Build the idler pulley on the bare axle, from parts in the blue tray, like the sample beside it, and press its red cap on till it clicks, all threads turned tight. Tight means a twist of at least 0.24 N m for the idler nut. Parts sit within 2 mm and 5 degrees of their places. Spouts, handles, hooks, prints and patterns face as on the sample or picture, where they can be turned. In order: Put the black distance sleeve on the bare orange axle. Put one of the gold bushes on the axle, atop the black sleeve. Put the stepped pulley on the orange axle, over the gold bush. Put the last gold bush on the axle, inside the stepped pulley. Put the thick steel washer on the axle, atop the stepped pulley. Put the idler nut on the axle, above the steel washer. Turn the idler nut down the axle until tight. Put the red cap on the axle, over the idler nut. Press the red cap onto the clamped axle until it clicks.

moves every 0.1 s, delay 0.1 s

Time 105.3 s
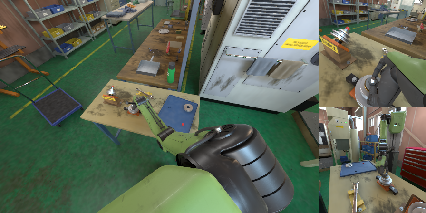C554 R444674376460592496491501600012t514529607i519566609m506544564r490543556e508626293 E468554

R499499501502486488500i499499499m500500506r500498506
R499499501503485488500i500499500m500499505r500499504
R498499500503485489500r500500503
R499500500504485490500m500500502
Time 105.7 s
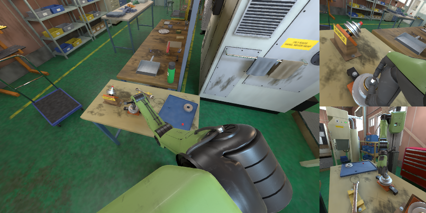C554 R445674376478597493471501596013t517528606i517567608m506544572r490540564e505623296 E468554

R499500500505485490500
R499500500505485491500
R498499500505485491500
R498499500505485491500
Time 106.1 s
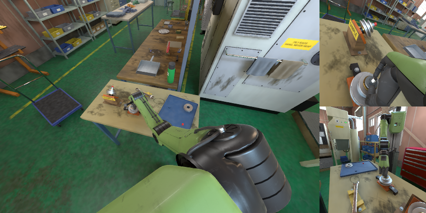C554 R445674376494600496450501587012t517528606i517567608m506544574r490540566e503621298 E468554

R499500500506485492500
R499500499507485492500
R499500499507484492500
R499499500508485492500
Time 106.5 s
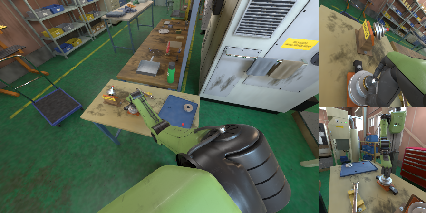C554 R445674377507600505432501573012t517528606i517567608m506544574r490540566e502621298 E468554

R499500500509485493500
R499500499509485493500
R499500499510486494500
R499500500510486494500
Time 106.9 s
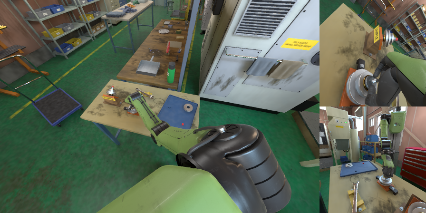C554 R445674377515597520417501556012t517528606i517567608m506544574r490540566e501621297 E468554

R499501499511486494500
R499499499512487495500
R499500499512488495500
R499500499513488495500
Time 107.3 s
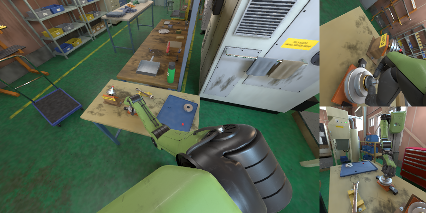C554 R445674378517591539408501538012t517528606i517567608m506544574r490540566e502624293 E468554

R500500499512490496500
R500501499509493497500
R500500500505497499500
R500500500502499500500
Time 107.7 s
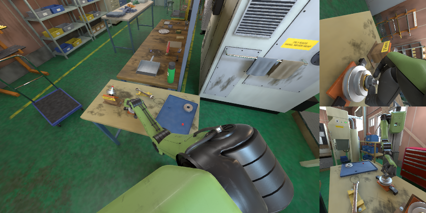C554 R444673378515582555403501525012t517528606i517567608m506544574r490540566e503626289 E468554

hold
hold
Rt501505500i501495500
hold
Ri500495500
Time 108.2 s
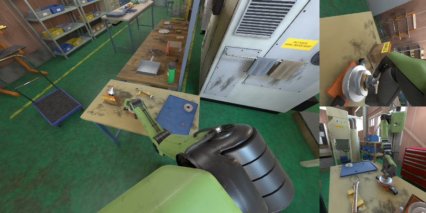C554 R444673378515581557403501524011t517529606i518565608m506544574r490540566e504626289 E468554

Rt500498500i500495500
Rt500497500i501495500
Rt500502499i501496498
Rt501512495i502489493m500500498r500501498
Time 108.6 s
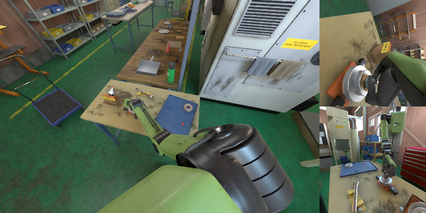C554 R444673378514581557403501524007t518530606i518560609m506544574r490540566e504626289 E468554

Rt502520490i503483488m500500497r500500497
Rt502521488i504481486m500500497r500500497
R500500500t503523487i505478485m500500497r500500497
Rm500500497r500500497
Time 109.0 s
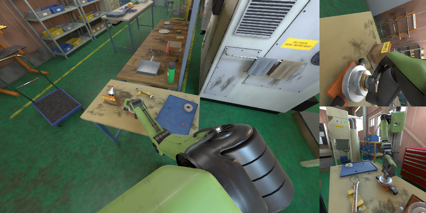C554 R444673378515581557403501524005t518532606i519560608m506544571r490540563e504626289 E468554

Rm500500497r500500497
Rm500500497r500501497
R500500501498501501500
R500501502495504502500m500500497r500501497
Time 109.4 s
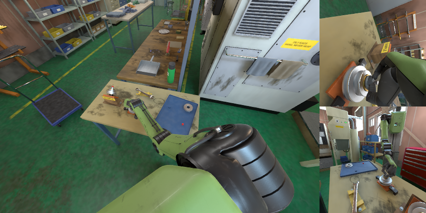C554 R444673378515581557403501524005t517532607i518560609m506544567r490541559e504626289 E468554

R501501502492506503500
R501501502491507503500
R501502503490509503500m500501498r500501499
R502502503488511504500
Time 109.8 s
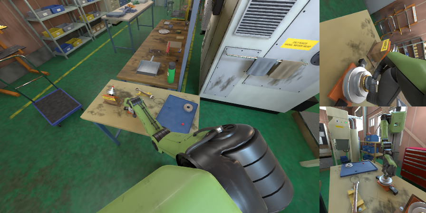C554 R444673378516586548405501531005t516532607i518560609m506544564r490542556e503625292 E468554

R502502503488514505500
R503502503488515506500
R503502503489515506500
R504503503490515506500t506523484i505478486
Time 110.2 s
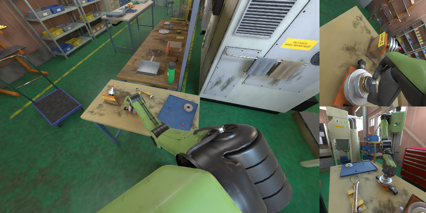C554 R444673378516594529412500547006t515532608i518560608m506545563r490543556e501622296 E468554

R504503503491515506500
R505503502491515507500
R505503502492515507500
R505503502492515507500
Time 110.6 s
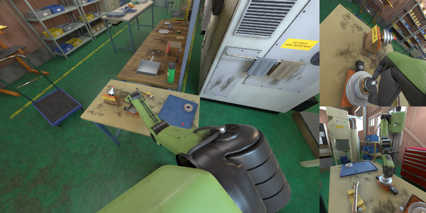C554 R444673378512598514423500563006t513531608i518560608m506545563r490543556e501620299 E468554

R506504502494512505500t509524482i504479486
R506504502497507503500
hold
R505504502499502500500
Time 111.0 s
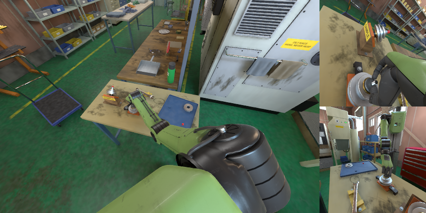C554 R444673378506600505433500574006t511532609i519560608m506545563r490543556e501620299 E468554

hold
Rt511524481i503479487
hold
hold
R505504501497506503500
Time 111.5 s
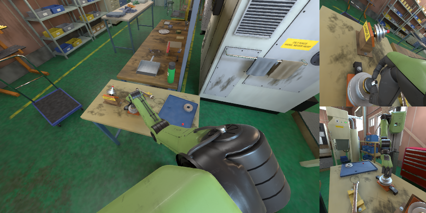C554 R444673378506600505433500574006t511532609i520560608m506545563r490543556e501620300 E468554

R505504501495510505500t512525480
R505504501496508504500
hold
hold
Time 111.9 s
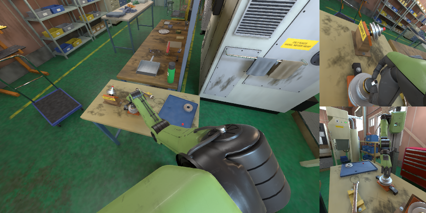C554 R444673377501600501440500580006t512532609i520560608m506545563r490543556e502620299 E468554

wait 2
R505503501t507514492i501488494
Rt500501500i500499500
R504503501501498498500t500498500i500501500
R504503501503493496500t500497500i500503500
R501502500505489494500t500495500i500504500
R500501499506487493500t501496500i499505500m500499503r500499502
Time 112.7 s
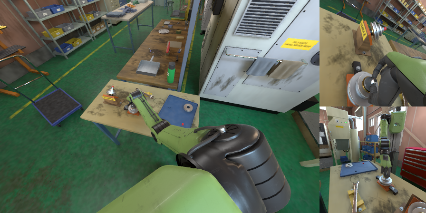C554 R445674377504600503436500577008t512530608i520562609m506545563r490543556e502620299 E468554

R499500499507486493500t503498499i498504499m500499507r500499505
R498499499508485493500t504500498i498502499m500498507r500499505
R498499499509485493500i499500500m500500506r500499506
R499499499509486494500m500500505r500499505
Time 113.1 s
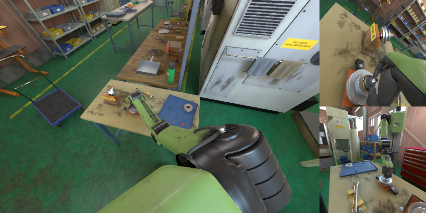C554 R445674377513598515422501562013t515527607i518567608m506543569r490541560e501621298 E468554

R499500499510486494500t501500500i500499500r500499504
R499500499511486494500
R499500499511487495500
R499500499511488495500
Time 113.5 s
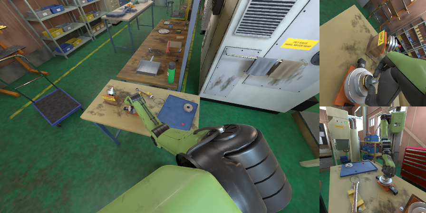C554 R445674378517593532410501544012t517527607i518566608m506543574r490540565e502623295 E468554

R499501499510490496500
R499500499508492497500
R499500499505496498500
R500500500
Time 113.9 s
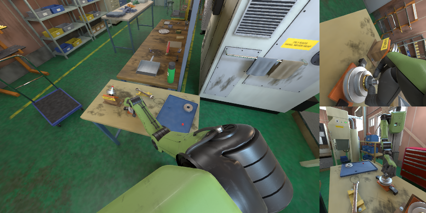C554 R444673378516586548405501531012t517527607i518566608m506543574r490540566e502625291 E468554

hold
R500500500500500500500
R500500500t500504500i500496500
Rt500505500i500495500
Ri500495500
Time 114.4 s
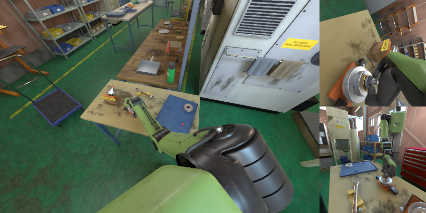C554 R444673378516585550404501529011t517528607i518565608m506543574r490540566e503625291 E468554

Ri501495500
Rt501497500i501495500
Rt501502498i501496498
Rt501511494i502489493m500500498r500500498
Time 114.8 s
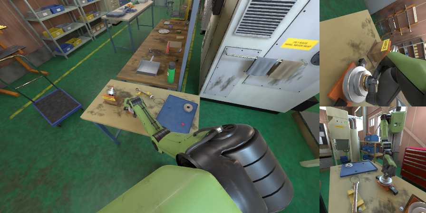C554 R444673378516585550404501529006t517531607i518560609m506543574r490540566e503625291 E468554

Rt502520489i504482487m500500497r500500497
Rt502521488i504481486m500500497r500500497
Rt503522487i505478485m500500497r500500497
Rm500500497r500500497
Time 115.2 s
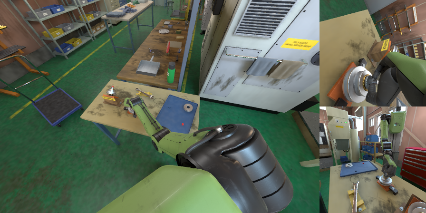C554 R444673378516585549404501529005t517532606i518560608m506543571r490540563e503625291 E468554

Rm500500497r500500497
Rt503522486m500500497r500501497
hold
R500501501497503502500m500500497r500501498
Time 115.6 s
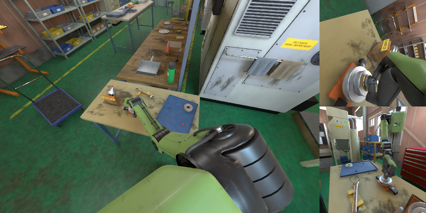C554 R444673378516585549404501529005t518532607i518560608m506543567r490541559e503625291 E468554

R500501501493506503500
R500501501492508503500
R500502501492508503500m500501498r500501499
R501502501492508503500
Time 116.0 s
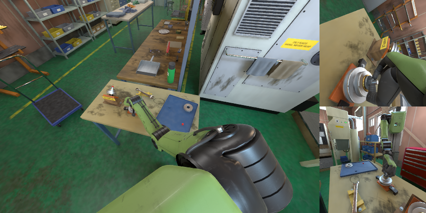C554 R444673378517589542407501536004t517532607i518560608m506543564r490541557e502624293 E468554

R501502501493508503500
R501502501493508503500
R502502501493509504500
R502503501492511505500
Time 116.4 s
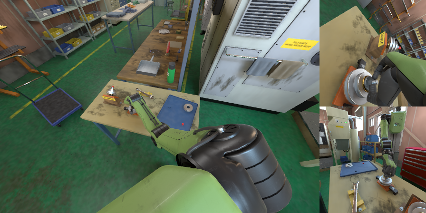C554 R444673378516594530411501546005t516532607i518560608m506544563r490542556e501622296 E468554

R503503502491514506500
R503503502490516507500
R504503502490516507500
R504503502491516507500t508523484i504478486m500501500r500501499
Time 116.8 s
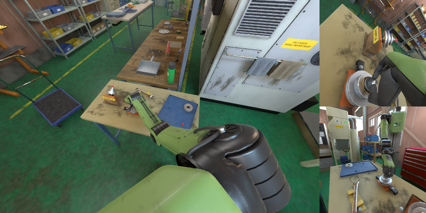C554 R444673378513598516421500561005t513532608i519560608m506544563r490542556e501621298 E468554

R505503502492517508500
R505504501493517508500
R505504501493516508500t511523482
R505504501495511505500
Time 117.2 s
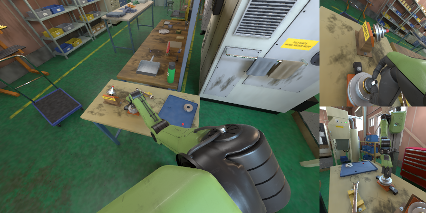C554 R444673377504600503436500577006t510532608i520560608m506545563r490543555e501620299 E468554

hold
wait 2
Rt514524482i503478487
hold
hold
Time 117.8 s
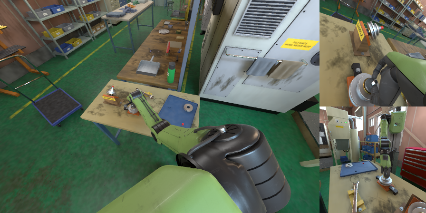C554 R444673377499600499443500582005t509532608i520560608m506545563r490543555e502620299 E468554

R505503501t509514493i501488494
R506501500t500500499i500499500
R510494499500501500500t500498500i500501500
R517486497501501499500t500497500i500503499
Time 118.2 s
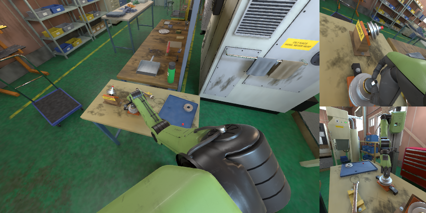C554 R445673377500600499443501582005t510533608i519561609m506545563r490543555e502620299 E468554

R530487490501504500500t499495501i500502499
R543493485500508500500t502492499i499509499m500499505r500498504
R551501482500511500500t505494499i498507500m500499506r500499505
R554505482500512500500t506496499m500500506r500499505
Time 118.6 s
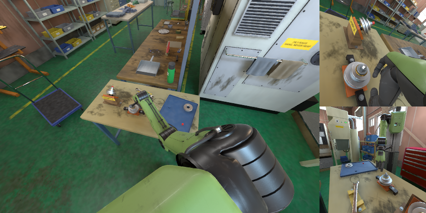C554 R459669373500600500450500586016t511525608i519568608m506544566r490542558e510627293 E468554

R555508482500513500500i499501500m500500506r500499506
R556507483500514500500t502500499m500499505
R555507482500514500500r500499504
R555507482499514500500t501501500m500500502
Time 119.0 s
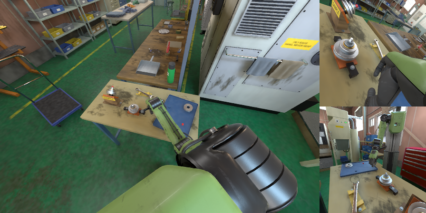C554 R482672365499600500468499595018t516523607i517570608m506544573r490541564e529634283 E468554

R555508482499514499500t501500500
R555507482500514499500
R555507482500514500500
R555507482500515500500
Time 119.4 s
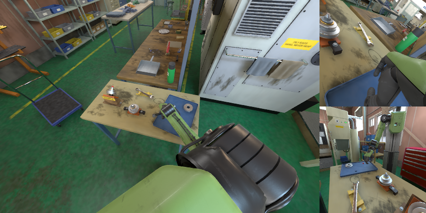C554 R506675357500600500488500599018t517524607i517570608m506544574r490540566e551634274 E468554

R554507483500515500500
R554507483500515500500
R554507483499515499500
R550506483499514499500
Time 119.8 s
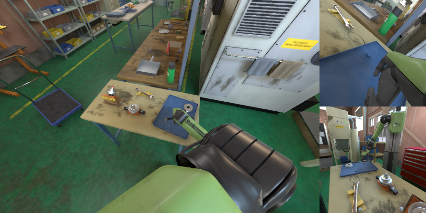C554 R529678349499600500510500599018t517524606i517570608m506544574r490540566e573626269 E468554

R539505487500510500500
R527503492500507500500
R514501496
hold
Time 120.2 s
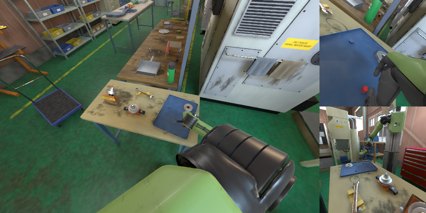C554 R544680345500600500524500597018t517524606i517570608m506544574r490540566e587616267 E468554

hold
hold
R499507500500497500500
R499514500500494500500
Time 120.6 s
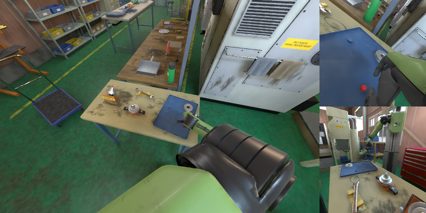C554 R544680344500600500524500597018t517524606i517570608m506544574r490540566e589615267 E468554

R499518501500493500500
R498519501500492500500
R498519500500493500500
R499516500500495500500
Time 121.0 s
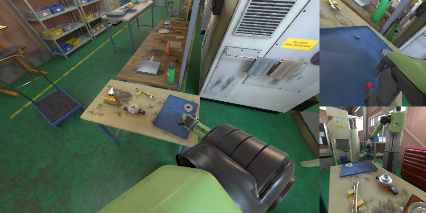C554 R544688345500600500513500599018t517524606i517570608m506544574r490540566e586618265 E468554

R500511500500497500500
R500506500500498500500
hold
R500501500
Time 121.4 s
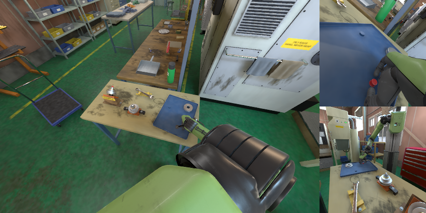C554 R544692345500600500509500600018t517524606i517570608m506544574r490540566e584620264 E468554

hold
hold
Rt501504500i500495500
Rt501505500
Ri500495500
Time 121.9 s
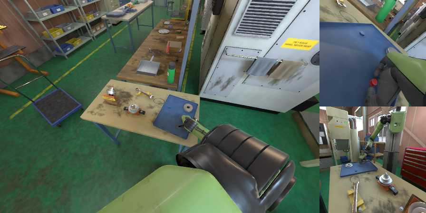C554 R544692345500600500509500600015t517526607i517567608m506544574r490540566e584620264 E468554

Ri501495500
Rt500501500i501495500
Rt500502500i501495500
Rt500503500i500495500
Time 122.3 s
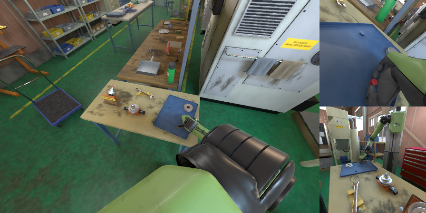C554 R544692345500600500509500600009t518529607i518561608m506544574r490540566e584620264 E468554

Rt500504500i500495500
Rt500504500i501494500
Rt500501499i500498498
Rt501503498i501496497m500500498r500500498
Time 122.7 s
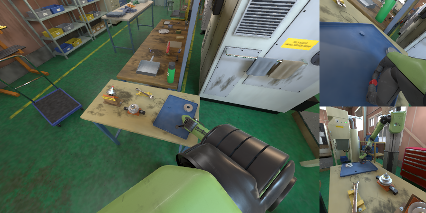C554 R544692345500600500509500600004t517532607i519557609m506544574r490540566e584620264 E468554

Rt501506496i501495495m500500497r500500497
R499499500t500505497m500500497r500500497
R499493500500502500500t500506497i501492496m500500497r500500497
R500485500500504500500m500500497r500500497
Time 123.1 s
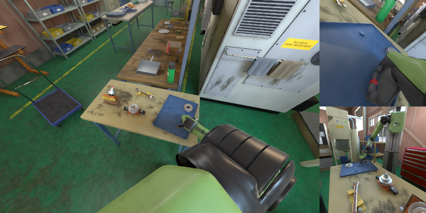C554 R543692345500600500509500600003t518533606i518558608m506544571r490540563e584620264 E468554

R500475500500508500500t499503499i501494498m500500497r500500497
R496468501500510500500t499501499i501495498m500500497r500501497
R483469505500507500500t500502499m500500497
R470475510500501500500t500503498i501494497r500501499
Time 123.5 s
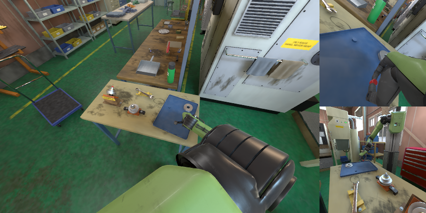C554 R542681345500600500520500598003t518533607i518558609m507544567r490541559e587617266 E468554

R458483514500493500500m500501498r500501499
R451489516500487500500
R448493517500485500500m500500499r500501499
R448494517500484500500m500500499
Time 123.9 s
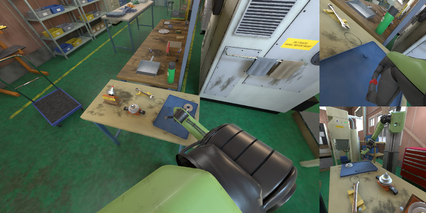C554 R524674351500600500509500600004t518533607i518558609m506545565r490542558e574626270 E468554

R447493517500484500500
R447493516500485500500
R448494516500486500500
R448494517500486500500
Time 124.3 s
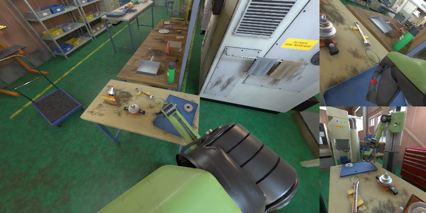C554 R502671358500600500486500599004t518533607i518558609m507545564r490543557e552633275 E468554

R448493517501486501500
R447493516501486501500i501493497r500500499
R448494516500486500500t500504498i502493496m500500499
R448493516500487500500i502492496
